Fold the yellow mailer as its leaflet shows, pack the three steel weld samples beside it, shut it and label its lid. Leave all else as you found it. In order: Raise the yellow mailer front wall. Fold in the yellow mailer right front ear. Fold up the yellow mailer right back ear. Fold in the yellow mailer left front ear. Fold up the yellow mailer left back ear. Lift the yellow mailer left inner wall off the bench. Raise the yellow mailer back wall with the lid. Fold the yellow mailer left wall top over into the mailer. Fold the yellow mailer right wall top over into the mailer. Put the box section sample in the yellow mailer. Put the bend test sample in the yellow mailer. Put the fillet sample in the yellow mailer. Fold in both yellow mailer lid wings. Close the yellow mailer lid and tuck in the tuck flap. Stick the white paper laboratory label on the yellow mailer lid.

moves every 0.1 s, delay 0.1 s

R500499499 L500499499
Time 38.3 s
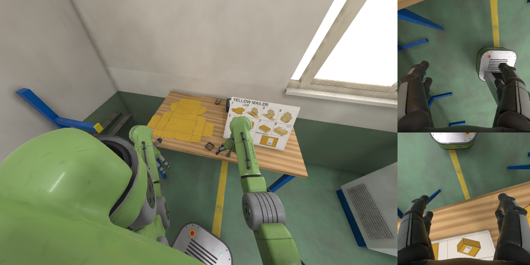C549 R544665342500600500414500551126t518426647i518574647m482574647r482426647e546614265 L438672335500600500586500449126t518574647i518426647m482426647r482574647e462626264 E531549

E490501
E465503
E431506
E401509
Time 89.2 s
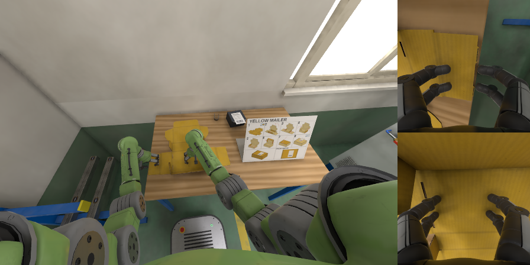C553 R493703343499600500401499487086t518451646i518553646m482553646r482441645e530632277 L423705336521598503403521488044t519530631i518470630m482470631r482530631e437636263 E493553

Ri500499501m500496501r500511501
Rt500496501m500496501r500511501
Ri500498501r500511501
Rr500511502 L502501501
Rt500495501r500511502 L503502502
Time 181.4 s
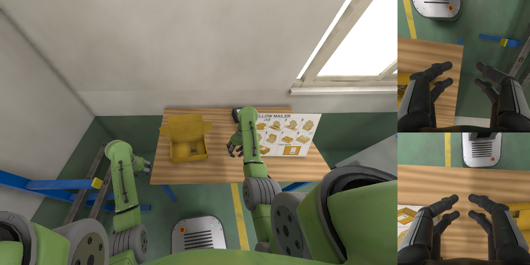C553 R557665334496598483400494492017t518483647i518517647m482517647r482484647e550613268 L423675312500600507401500488043t519530646i518471646m482470646r482530647e447629237 E493553

R555497489502501504500
R552497488502501504500
R548498486502501504500
R544499484503501503500
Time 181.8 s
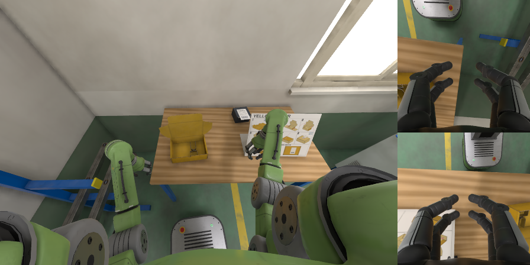C553 R577664330489598486401488493017t518483647i518517647m482517647r482484647e556613268 L423675312500600507401500488043t519530646i518471646m482470646r482530647e447629236 E493553

R540503480506503500500
R535509477509505496500
R531519473512507493500e490527470 Le500499500
R528527471513508491500
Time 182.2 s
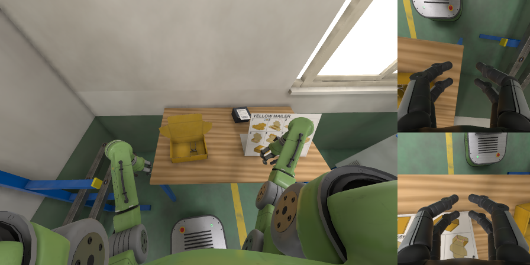C553 R595666321488599497401488497018t518483647i518517647m482517647r482483647e558620259 L423675312499600507401500488043t519530646i518471646m482470646r482530647e447629236 E493553

R526534469512508491500
R523536470511507491500
R514524480508505494500
R505509492
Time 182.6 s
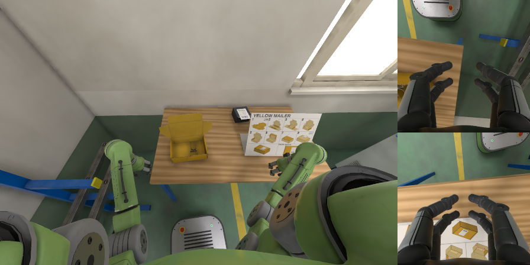C553 R605678311499599513400498506018t518483647i518517647m482517647r482483647e552629250 L423674312499600507401500488043t519530646i518471646m482470646r482530647e447629237 E493553

R500501499
hold
hold
hold
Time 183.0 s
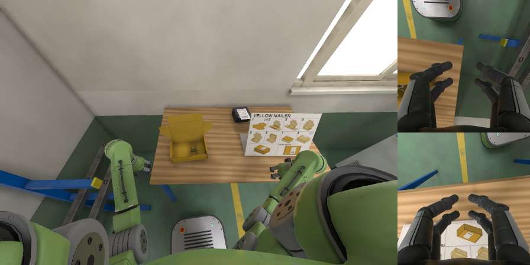C553 R607681309501599516400500508018t518483647i518517647m482517647r482483647e550630248 L423674312499600507401500488043t519530646i518471646m482470646r482530647e447629237 E493553

hold
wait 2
R500500500
hold
hold
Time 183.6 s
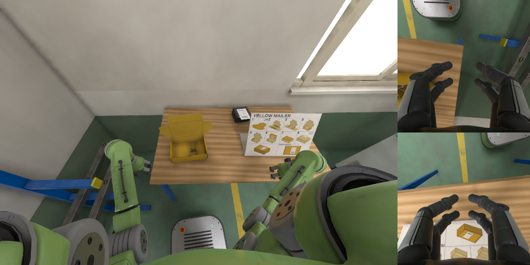C553 R607681309501599516400500508018t518483647i518517647m482517647r482483647e550630248 L423674312499600507401500488043t519530646i518471646m482470646r482530647e447629237 E493553

R500500499
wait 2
R500499499 B499498501
B497495503
B495492506
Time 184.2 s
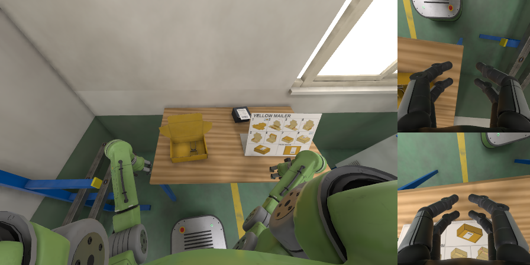C553 R607681309501599516400500508018t518483647i518517647m482517647r482483647e551630248 L423674312500600507401500488043t519530646i518471646m482470646r482530647e448629236 E493553

B492488508
B490485510
B488481512
B486478515
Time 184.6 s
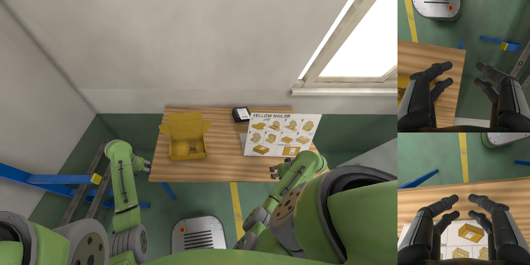C553 R607681309501599516400500508018t518483647i518517647m482517647r482483647e550630248 L423674312500600507401500488043t519530646i518471646m482470646r482530647e448629236 E493553

B484474517
B482471519
B481468521
B479465523
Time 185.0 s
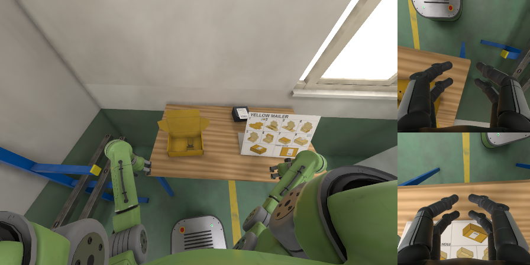C553 R607681309501599516400500508018t518483647i518517647m482517647r482483647e549630248 L423674312500600507401500488043t519530646i518471646m482470646r482530647e446629238 E493553

B477462525
B475459527
B473456529
B472453531
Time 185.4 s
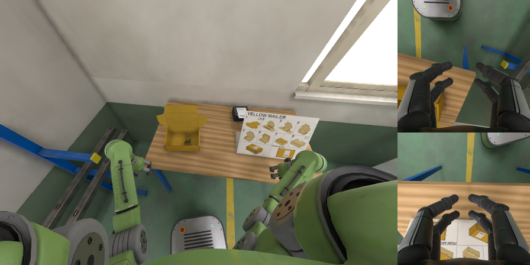C553 R607681309501599516400500508018t518483647i518517647m482517647r482483647e548630248 L423674312500600507401500488043t519530646i518471646m482470646r482530647e445629238 E493553

B470451532
B469448534
B468446535
B467444537
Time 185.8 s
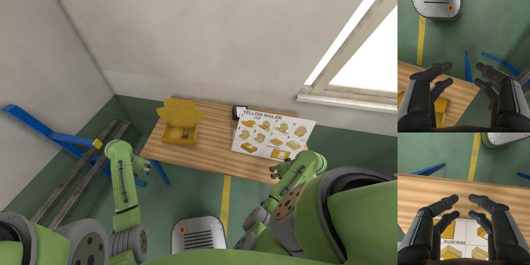C553 R607681309501599516400500508018t518483647i518517647m482517647r482483647e550630248 L423674312500600507401500488043t519530646i518471646m482470646r482530647e447629237 E493553

B465442538
B464440539
B464439540
B463437541
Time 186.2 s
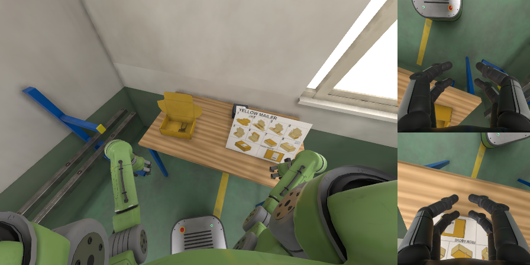C553 R607681309501599516400500508018t518483647i518517647m482517647r482483647e547630249 L423674312500600507401500488043t519530646i518471646m482470646r482530647e444629239 E493553

B462436542
B462434543
B461434543
B461433544
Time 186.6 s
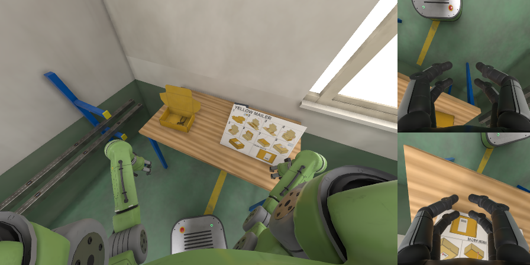C553 R607681309501599516400500508018t518483647i518517647m482517647r482483647e550630248 L423674312500600507401500488043t519530646i518471646m482470646r482530647e447629237 E493553

B460433544
B460432545
B460432544
B460431544
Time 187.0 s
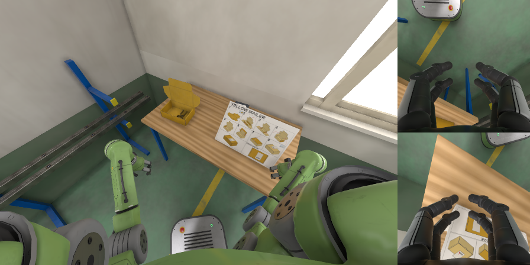C553 R607681310501599516400500508018t518483647i518517647m482517647r482483647e547630249 L423674312500600507401500488043t519530646i518471646m482470646r482530647e444629240 E493553

B460432544
B461433544
B461433544
B462434543
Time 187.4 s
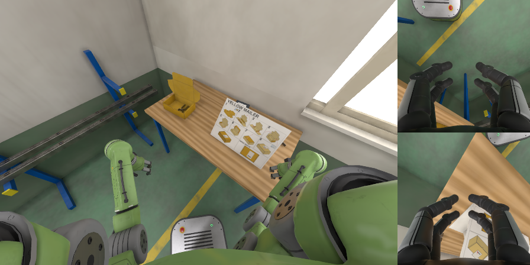C553 R607681310501599516400500508018t518483647i518517647m482517647r482483647e550630248 L423674312499600507401500488043t519530646i518471646m482470646r482530647e447629237 E493553

B462436542
B463437541
B463437541
B464439540
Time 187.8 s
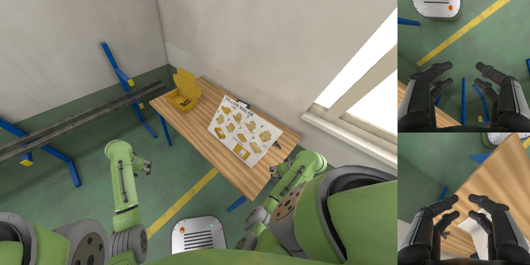C553 R607681310501599516400500508018t518483647i518517647m482517647r482483647e550630248 L423674312499600507401500488043t519530646i518471646m482470646r482530647e447629237 E493553

B465441539
B466443537
B467445536
B468447535
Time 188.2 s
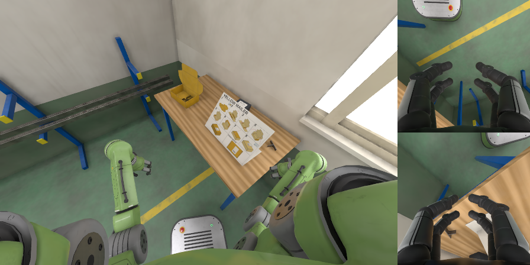C553 R607681310501599516400500508018t518483647i518517647m482517647r482483647e550630248 L423674312499600507401500488043t519530646i518471646m482470646r482530647e447629237 E493553

B470450533
B471452531
B473455530
B474457528
